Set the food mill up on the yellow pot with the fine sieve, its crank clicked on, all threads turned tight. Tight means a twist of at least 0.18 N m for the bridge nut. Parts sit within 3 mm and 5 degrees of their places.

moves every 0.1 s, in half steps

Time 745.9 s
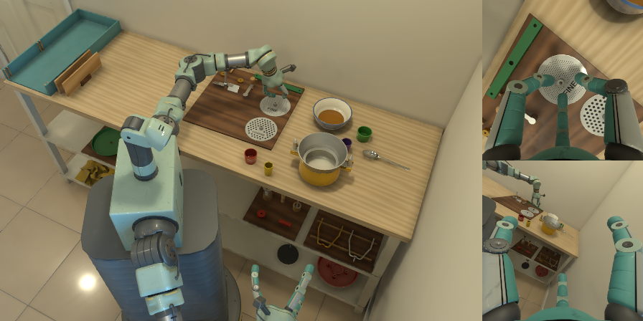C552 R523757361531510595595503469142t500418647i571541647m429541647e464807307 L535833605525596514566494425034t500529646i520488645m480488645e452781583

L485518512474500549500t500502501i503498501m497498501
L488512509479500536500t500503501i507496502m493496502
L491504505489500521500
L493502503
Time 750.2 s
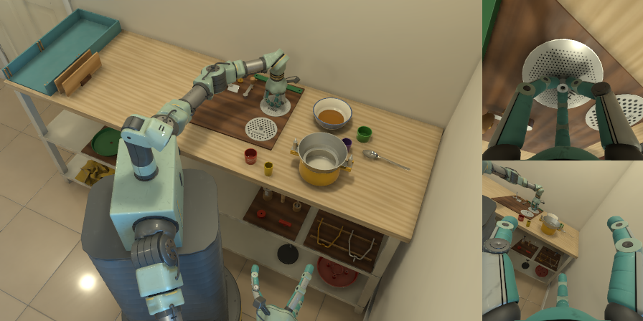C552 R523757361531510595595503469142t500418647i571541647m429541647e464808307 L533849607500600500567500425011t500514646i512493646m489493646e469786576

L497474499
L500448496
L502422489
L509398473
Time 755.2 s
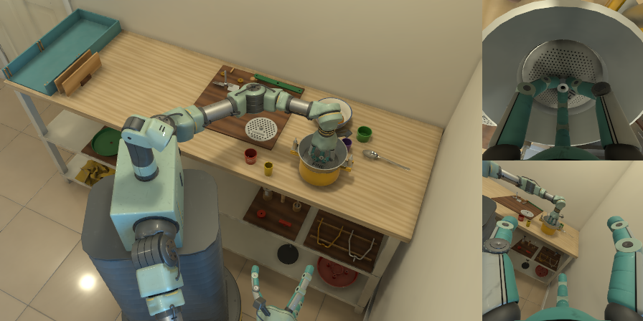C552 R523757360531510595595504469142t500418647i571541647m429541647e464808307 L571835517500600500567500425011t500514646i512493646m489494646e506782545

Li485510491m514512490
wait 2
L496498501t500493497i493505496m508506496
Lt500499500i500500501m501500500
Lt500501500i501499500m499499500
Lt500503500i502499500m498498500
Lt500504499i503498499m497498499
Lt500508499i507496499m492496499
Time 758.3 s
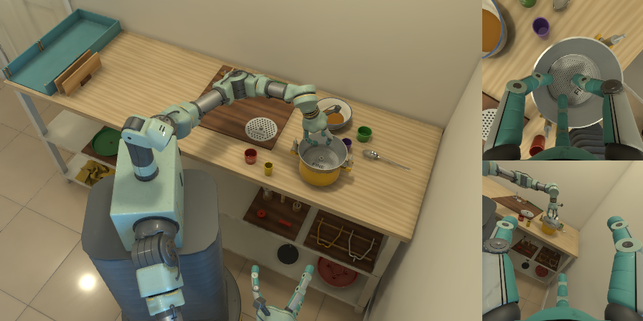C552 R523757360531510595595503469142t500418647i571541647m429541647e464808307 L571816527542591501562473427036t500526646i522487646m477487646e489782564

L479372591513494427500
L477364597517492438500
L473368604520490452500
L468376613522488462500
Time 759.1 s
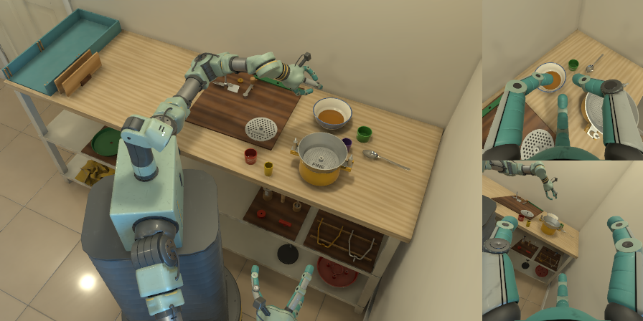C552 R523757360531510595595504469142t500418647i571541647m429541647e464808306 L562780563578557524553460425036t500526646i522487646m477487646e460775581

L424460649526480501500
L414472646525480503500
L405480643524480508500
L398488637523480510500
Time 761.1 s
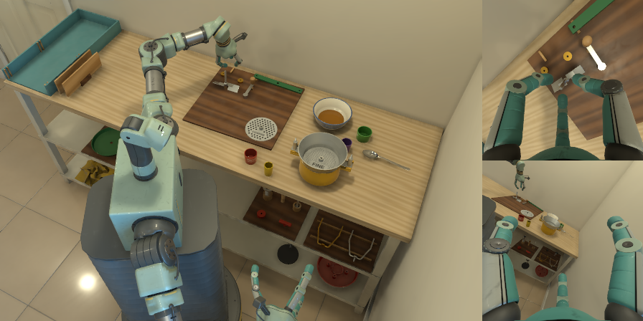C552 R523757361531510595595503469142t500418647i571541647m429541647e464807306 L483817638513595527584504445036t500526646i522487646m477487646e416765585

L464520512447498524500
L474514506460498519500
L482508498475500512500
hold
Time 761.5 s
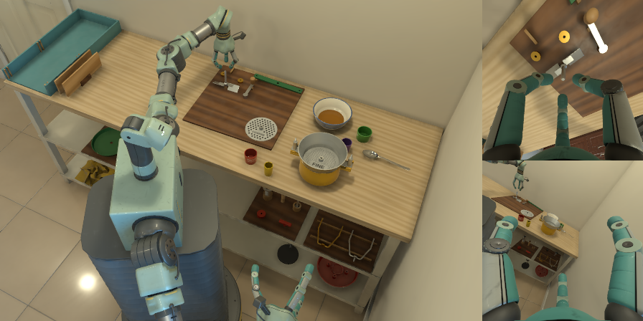C552 R523757361531510595595503469142t500418647i571541647m429541647e464807306 L479820639501600502584500446036t500526646i522487646m477487646e431771586

hold
hold
L497498499
hold
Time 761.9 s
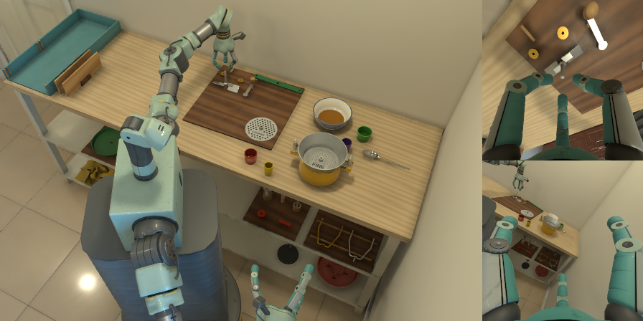C552 R523757361531510595595503469142t500418647i571541647m429541647e464807306 L478820639500600500584500445036t500526646i522487646m477487646e433772586

hold
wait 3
L498496494
hold
L498496494
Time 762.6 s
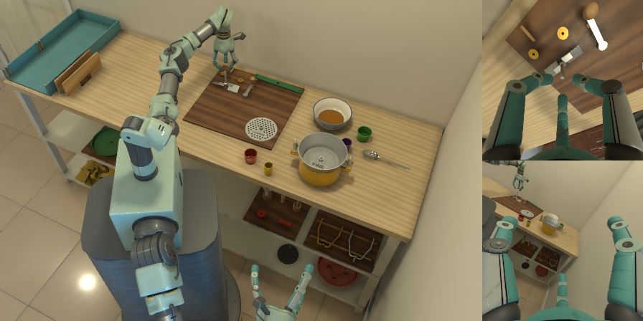C552 R523757361531510595595503469142t500418647i571541647m429541647e464807306 L478820639500600500584500445036t500526646i522487646m477487646e433771586

hold
hold
hold
L497512499
L497528499
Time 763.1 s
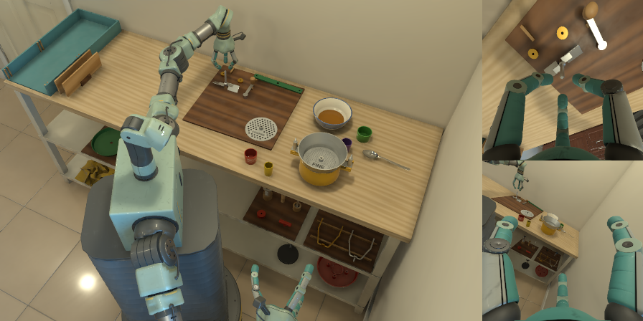C552 R523757361531510595595503469142t500418647i571541647m429541647e464807307 L478820639500600500584500445036t500526646i522487646m477487646e432771586

L495550498
L495564498
L495562498
L497556499
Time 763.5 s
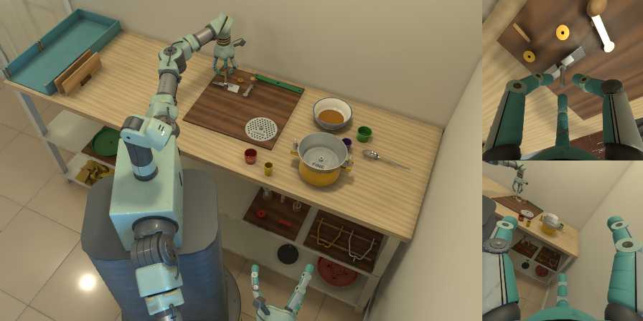C552 R523757361531510595595503469142t500418647i571541647m429541647e464807306 L478829639500600500584500445036t500526646i522487646m477487646e431772586

L497544499
L497538499
L497534499
L497530499
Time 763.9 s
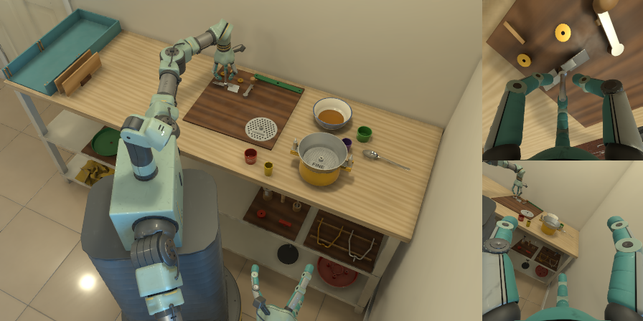C552 R523757361531510595595503469142t500418647i571541647m429541647e464807306 L478837639500600500584500445036t500526646i522487646m477487646e431773586

L499520498
L499510498
L497502497
hold
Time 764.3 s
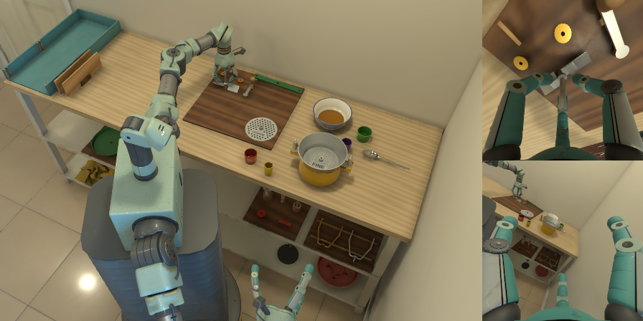C552 R523757361531510595595503469142t500418647i571541647m429541647e464807306 L478840639500600500584500445036t500526646i522487646m477487646e432774586

hold
hold
Lt500496500i496502500m504502500
hold
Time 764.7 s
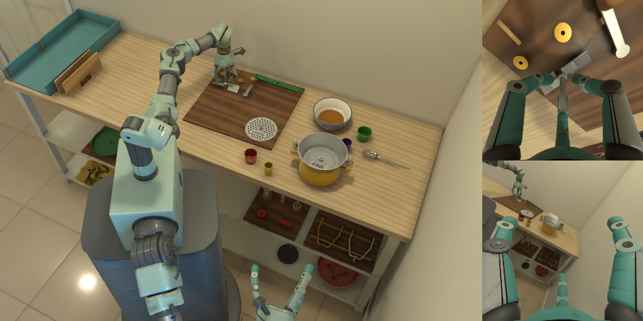C552 R523757361531510595595503469142t500418647i571541647m429541647e464807306 L478840639500600500584500445033t500525646i521488646m479487646e431773586

Lt500496500m504502500
Lt500496500i496502500m504503500
Lt500496500i496502500m504502500
Lt500496500i496502500m504502500
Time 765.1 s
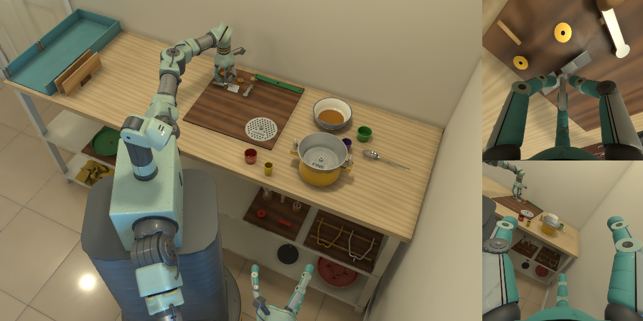C552 R523757361531510595595503469142t500418647i571541647m429541647e464807306 L478840639500600500584500445023t500520646i516490646m483490647e431773586

Lt500496500i496502500m504502500
Lt500496500i496502500m504503500
Lt500496500i496502500m504503500
Lt500496500i496503500m504503500
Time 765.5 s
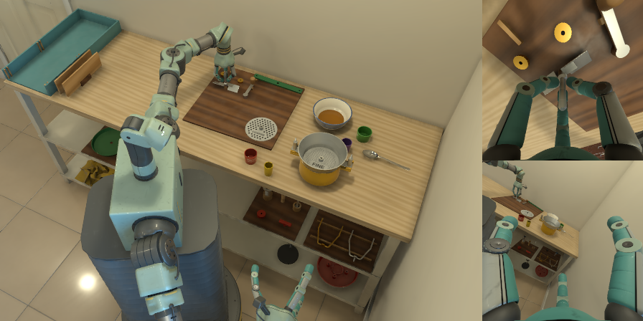C552 R523757361531510595595503469142t500418647i571541647m429541647e464807306 L478840639500600500584500445013t500515646i512493647m487493647e431773586

Lt500496500i496503500m505502500
Lt500496500i496503500m505502500
Lt500496500i496503500m505503500
Lt500498499i496502498m504503498
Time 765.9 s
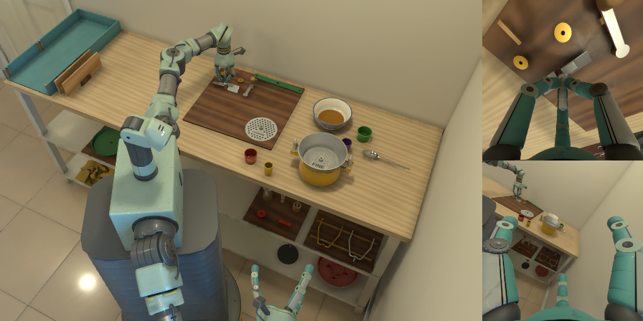C552 R523757361531510595595503469142t500418647i571541647m429541647e464807306 L478839639500600500584500445007t500512647i510494648m491495648e431773586

Lt500492496i489506493m511507493
Lt500487492i482510487m517510487
L499490498t500485492i481511487m518510487
L499476498t500486492i482510488
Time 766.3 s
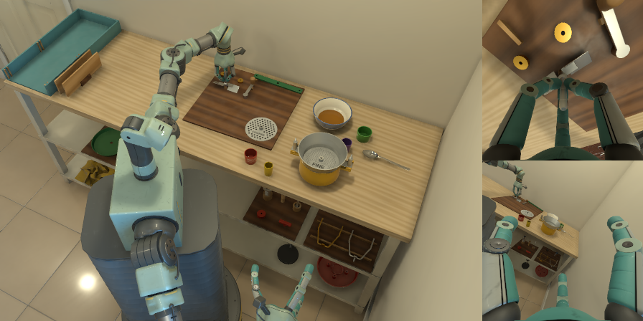C552 R523757361531510595595503469142t500418647i571541647m429541647e464807306 L478839639500600500584500445004t500511646i509495646m492496646e431773586

L499460498
L497450499
L503438490
L515426477
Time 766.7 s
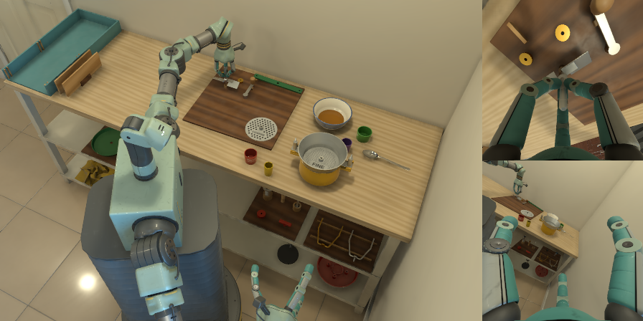C552 R523757361531510595595503469142t500418647i571541647m429541647e464807306 L478832638500600500584500445004t500511646i509495646m492496646e431772586

L532416454
L550412429500498500500
L564414409
L574420397
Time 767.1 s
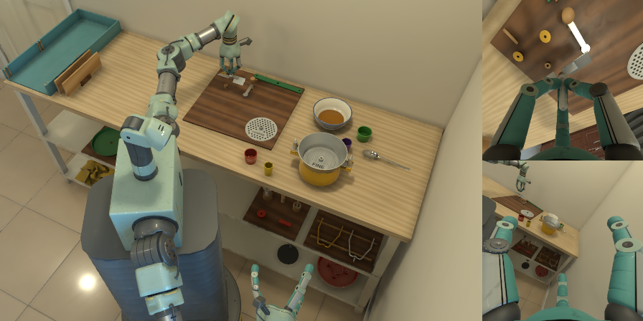C552 R523757361531510595595503469142t500418647i571541647m429541647e464807306 L486819628500600500584500446004t500511646i509495646m492496646e430770586

L580430390
L583436387
Re500502500 L584442384e559512497
L586448384i483511487e567506496
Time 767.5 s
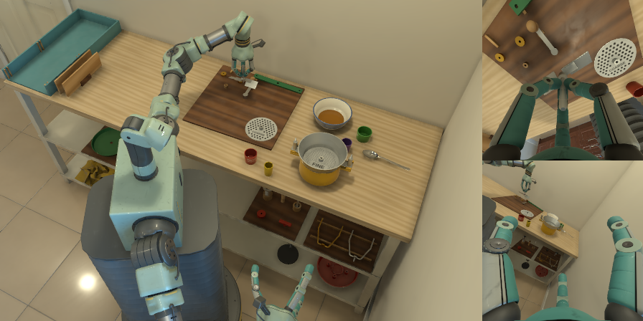C552 R523757361531510595595504469142t500418647i571541647m429541647e464807306 L499810611500600500584500446004t500511646i509495646m492496646e436772586

Re500500500 L587450381500498500500e572494492
Re500500500 L587454381e577486488
Re502498499 L587456381e582478484
L587458381e584470479
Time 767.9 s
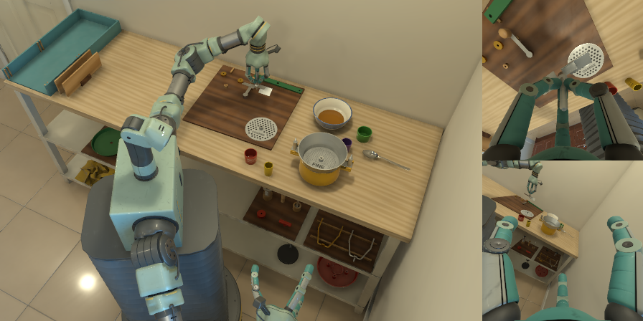C552 R523757361531510595595504469142t500418647i571541647m429541647e464808306 L513803592500600500585500447004t500511646i509495646m492496646e447771585

L587460381e587466475
L589464380e591462469
L589466380499498498500e592458465
L589470380e591454459
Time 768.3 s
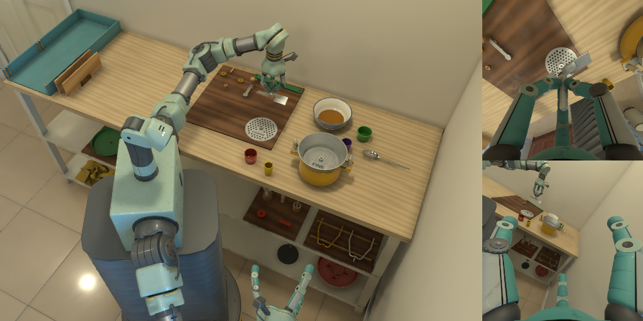C552 R523757361531510595595504469142t500418647i571541647m429541647e464807306 L528798574500600500585500447004t500511646i509495646m492496646e461765580

L588472378e593450452
L588476378e596452444
L590478378
L591482380
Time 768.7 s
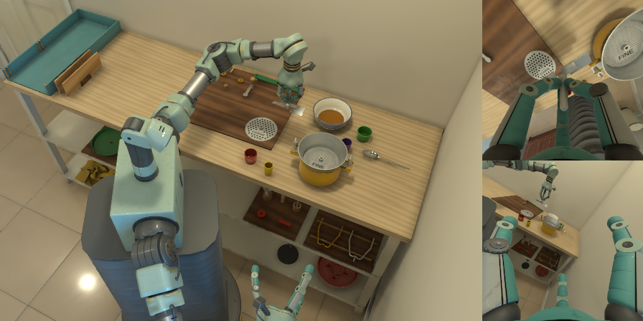C552 R523757361531510595595504469142t500418647i571541647m429541647e464808306 L542794554500600500585500448004t500511646i509495646m492496646e475758573

L591488380
L591492380i483511489
L590500378500498500500
L588508378
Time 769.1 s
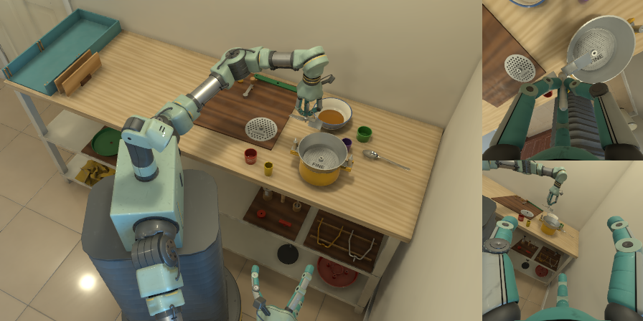C552 R523757360531510595595504469142t500418647i571541647m429541647e464808306 L557794535500600500585500448004t500511646i509495646m492496646e491755560

L584522384
L579540393
L562562416
L539584446499500498500
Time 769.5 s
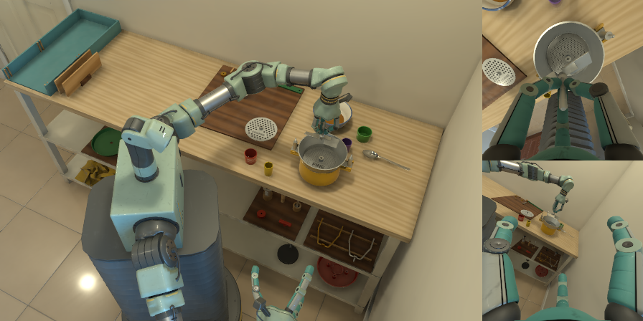C552 R524757360531510595595504469142t500418647i571541647m429541647e464808306 L570801519499600500586501448004t500511646i509495646m492496646e505757545

L518590474e520568484
L503582492e508566499
L498558501
L496532501
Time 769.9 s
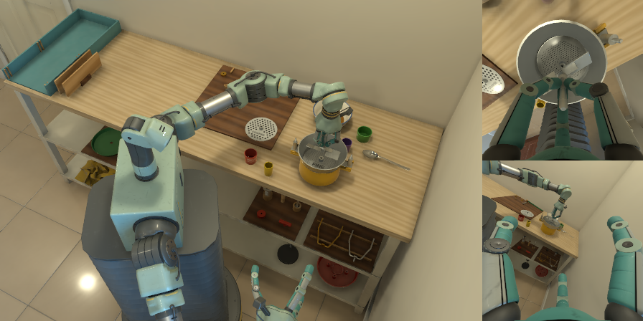C552 R523757361531510595595503469142t500418647i571541647m429541647e464807306 L571813517500600500586500448004t500511646i509495646m492495646e507767543

hold
Li483511488m516510489
hold
hold
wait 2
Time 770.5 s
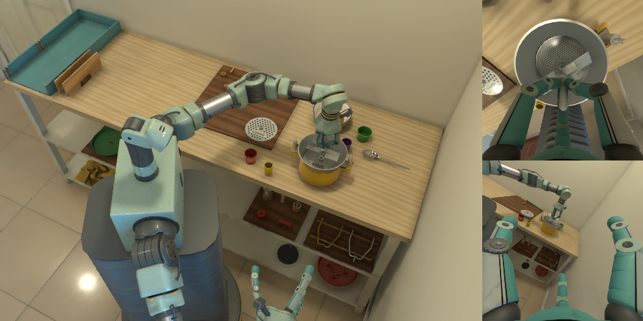C552 R523757360531510595595504469142t500418647i571541647m429541647e464808306 L571814517500600500586500448004t500511646i509495646m492496646e507768544

L498498505
hold
L496498506
hold
hold
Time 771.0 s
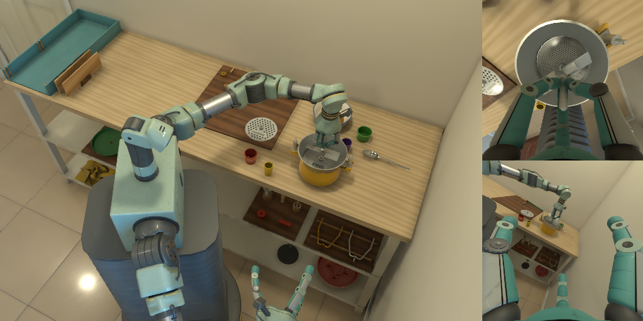C552 R523757360531510595595504469142t500418647i571541647m429541647e464808306 L571814517500600500586500448004t500511646i509495646m492496646e507768544

hold
hold
L498508501499496498500
L498520501499492496500
L496532501499490496500
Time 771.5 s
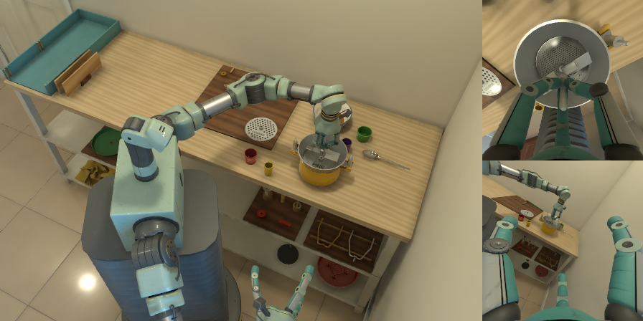C552 R523757360531510595595504469142t500418647i571541647m429541647e464807306 L571816517501600500587499450004t500511646i509495646m492496646e506769544

L496534501
L496532501499494498500t501486491
L496528501
L496526501
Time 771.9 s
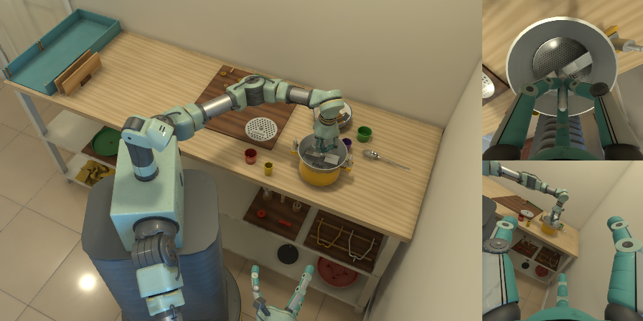C552 R523757360531510595595504469142t500418647i571541647m429541647e464808306 L571822517502600499588498453004t500511645i509495646m492496646e506773545

L496522501
L498516501
hold
hold
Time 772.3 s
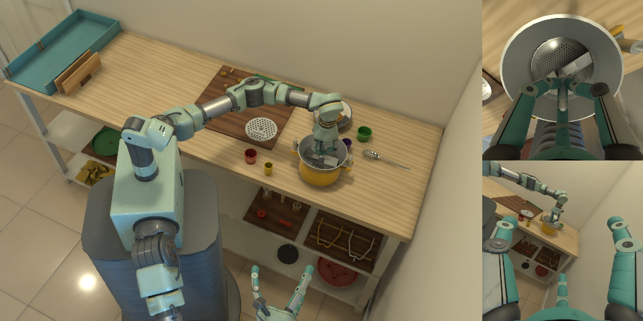C552 R523757360531510595595504469142t500418647i571541647m429541647e464808306 L571825517502600499588498453004t500511645i509495646m492496646e506776546

hold
hold
Lt500493497i491506495m508505495
Lt500499500i499500500m501500500
Lt500501500i501499500m499499500
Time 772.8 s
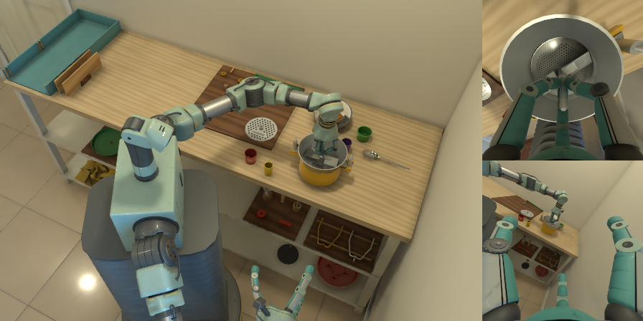C552 R523757360531510595595504469142t500418647i571541647m429541647e464808306 L571824517502600499588498453006t500512646i510495647m491495647e506776546

Lt500502500i502499500m498499500
Lt500504499i503499499m497498499
Lt500509500i508496500m491495500
Lt500513500i511493500m487493500
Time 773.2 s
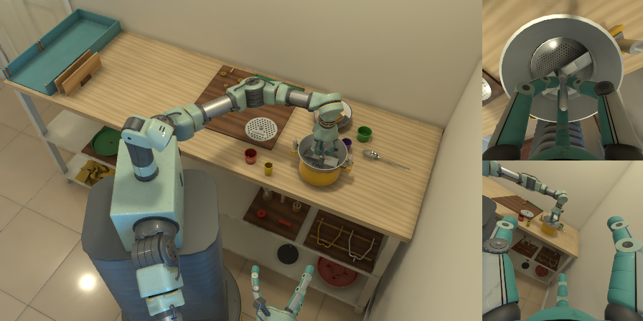C552 R523757360531510595595504469142t500418647i571541647m429541647e464808306 L571825517502600499588498453018t500519646i515492646m486492646e506776546

Lt500509501m489494501
hold
hold
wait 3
L497486503
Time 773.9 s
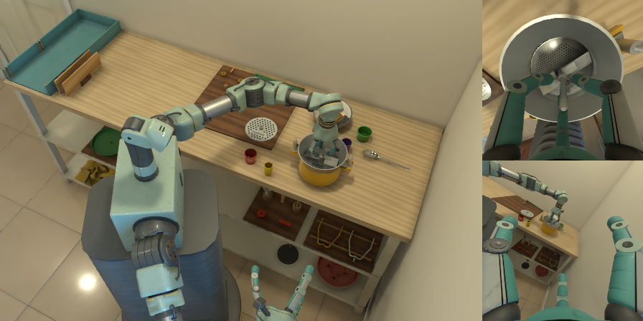C552 R523757360531510595595504469142t500418647i571541647m429541647e464808306 L571825517502600499588498453035t500526647i522487646m477487647e506776546

L496470501
L496448501
L496430501
L498414501
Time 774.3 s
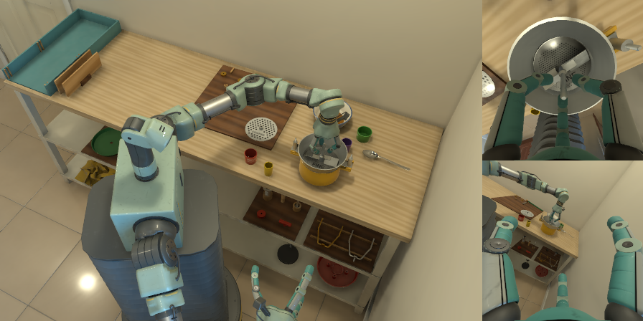C552 R523757360531510595595504469142t500418647i571541647m429541647e464808306 L571819517502600499589498454035t500526647i522487646m477487647e506772546

L498408501
L498416501
L496434501
L496458501
